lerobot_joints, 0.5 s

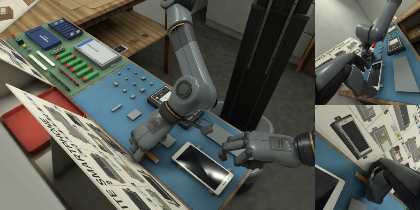R joints 31 20 -52 67 -9 -73 77, 633 -178 8, 0 -26 -97, 91 -40 10, 5, tips 17 31 107, 25 62 108, 6 44 75, -13 40 67. L joints 86 40 -124 69 -146 -34 -124, 577 56 81, 10 -33 -94, -25 91 -34, 60, tips 17 -8 124, 27 -84 125, 6 -85 124, -13 -41 67. Torso joints 752. Camera 934 34 604, -58 -33 -74, -49 87 -1
{"right_j1.pos": 31.0, "right_j2.pos": 19.6, "right_j3.pos": -51.8, "right_j4.pos": 66.6, "right_j5.pos": -8.8, "right_j6.pos": -73.1, "right_j7.pos": 76.7, "right_grip.pos": 5, "right_thumb_x.pos": 17.2, "right_thumb_y.pos": 31.2, "right_thumb_z.pos": 107.2, "right_index_x.pos": 25.3, "right_index_y.pos": 61.6, "right_index_z.pos": 108.5, "right_middle_x.pos": 5.6, "right_middle_y.pos": 43.8, "right_middle_z.pos": 74.7, "right_ring_x.pos": -13.1, "right_ring_y.pos": 40.5, "right_ring_z.pos": 66.8, "left_j1.pos": 86.0, "left_j2.pos": 40.2, "left_j3.pos": -123.9, "left_j4.pos": 69.2, "left_j5.pos": -146.1, "left_j6.pos": -33.9, "left_j7.pos": -123.5, "left_grip.pos": 63, "left_thumb_x.pos": 16.7, "left_thumb_y.pos": -8.3, "left_thumb_z.pos": 124.0, "left_index_x.pos": 27.0, "left_index_y.pos": -84.5, "left_index_z.pos": 124.7, "left_middle_x.pos": 5.6, "left_middle_y.pos": -85.4, "left_middle_z.pos": 124.3, "left_ring_x.pos": -13.1, "left_ring_y.pos": -40.6, "left_ring_z.pos": 66.8, "t1.pos": 752.3}

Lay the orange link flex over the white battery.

{"right_j1.pos": 31.0, "right_j2.pos": 19.7, "right_j3.pos": -51.8, "right_j4.pos": 66.6, "right_j5.pos": -8.8, "right_j6.pos": -73.1, "right_j7.pos": 76.7, "right_grip.pos": 0, "right_thumb_x.pos": 17.2, "right_thumb_y.pos": 33.9, "right_thumb_z.pos": 106.9, "right_index_x.pos": 24.9, "right_index_y.pos": 57.5, "right_index_z.pos": 108.8, "right_middle_x.pos": 5.6, "right_middle_y.pos": 43.8, "right_middle_z.pos": 74.3, "right_ring_x.pos": -13.2, "right_ring_y.pos": 40.5, "right_ring_z.pos": 66.1, "left_j1.pos": 86.0, "left_j2.pos": 40.2, "left_j3.pos": -123.9, "left_j4.pos": 69.2, "left_j5.pos": -146.1, "left_j6.pos": -33.9, "left_j7.pos": -123.5, "left_grip.pos": 63, "left_thumb_x.pos": 17.1, "left_thumb_y.pos": -7.7, "left_thumb_z.pos": 124.0, "left_index_x.pos": 27.1, "left_index_y.pos": -84.7, "left_index_z.pos": 124.7, "left_middle_x.pos": 5.6, "left_middle_y.pos": -85.8, "left_middle_z.pos": 124.5, "left_ring_x.pos": -13.1, "left_ring_y.pos": -40.7, "left_ring_z.pos": 66.8, "t1.pos": 752.3}
